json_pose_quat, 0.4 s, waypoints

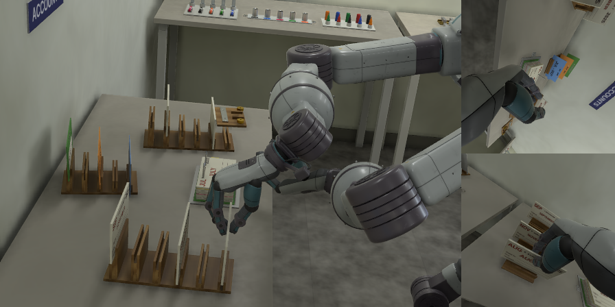R 711 354 127, 10 1 -100, 100 -1 10, 0, tips 21 48 152, 34 66 154, 7 66 154. L 626 2 142, 66 -59 47, -60 -5 80, 22, tips 21 -37 153, 29 -79 154, 6 -79 155. Base. Camera 710 1671 907, 1 -91 -42, -100 -5 8
{"right": {"position": [0.711, 0.354, 0.127], "rotation": [0.031, 0.710, 0.703, 0.037], "gripper": 0.000, "thumb": [0.021, 0.048, 0.152], "index": [0.034, 0.066, 0.154], "middle": [0.007, 0.066, 0.154]}, "left": {"position": [0.626, 0.002, 0.142], "rotation": [0.684, 0.508, 0.098, 0.515], "gripper": 0.022, "thumb": [0.021, -0.037, 0.153], "index": [0.029, -0.079, 0.154], "middle": [0.006, -0.079, 0.155]}, "base": [0.000, 0.000, 0.000]}

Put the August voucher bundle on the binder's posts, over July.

{"right": {"position": [0.715, 0.293, 0.191], "rotation": [0.014, 0.711, 0.703, 0.019], "thumb": [0.026, 0.081, 0.136], "index": [0.030, 0.048, 0.146], "middle": [0.008, 0.049, 0.145]}, "left": {"position": [0.625, 0.002, 0.142]}}
